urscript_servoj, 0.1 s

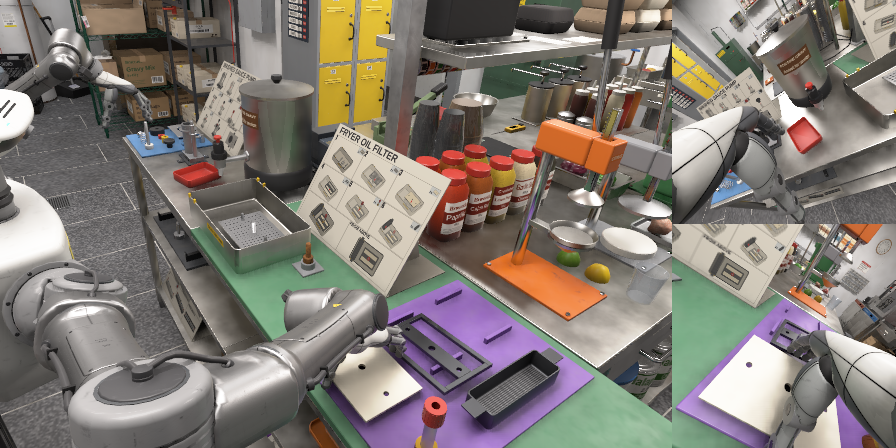R joints 65 119 -78 124 -99 36 -135, 454 -457 27, 6 8 -99, 98 -18 5, 104, tips 7 -23 126, 25 126 126, 7 127 127, -11 127 123. L joints 6 91 35 124 93 -93 36, 464 489 233, 0 0 -100, -100 0 0, 104, tips 9 10 133, 25 -112 135, 7 -113 135, -11 -113 131. Torso joints 587. Base. Camera -10 -840 676, 61 60 -51, 72 -69 4
servoj([1.1414, 2.0854, -1.3545, 2.1583, -1.7313, 0.6267, -2.3614]) # right
rq_move(0) # right
set_thumb([0.007, -0.023, 0.126]) # right
set_index([0.025, 0.126, 0.126]) # right
set_middle([0.007, 0.127, 0.127]) # right
set_ring([-0.011, 0.127, 0.123]) # right
servoj([0.1110, 1.5965, 0.6126, 2.1557, 1.6147, -1.6297, 0.6274]) # left
rq_move(0) # left
set_thumb([0.009, 0.010, 0.133]) # left
set_index([0.025, -0.112, 0.135]) # left
set_middle([0.007, -0.113, 0.135]) # left
set_ring([-0.011, -0.113, 0.131]) # left
set_torso([0.587])
set_base([0.000, 0.000, 0.0000])

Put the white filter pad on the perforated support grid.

servoj([1.1277, 2.0723, -1.3630, 2.1620, -1.7741, 0.6126, -2.3241]) # right
set_thumb([0.007, -0.024, 0.126]) # right
set_index([0.025, 0.127, 0.126]) # right
set_middle([0.007, 0.126, 0.127]) # right
set_ring([-0.011, 0.128, 0.123]) # right
set_base([0.000, 0.000, 0.0003])
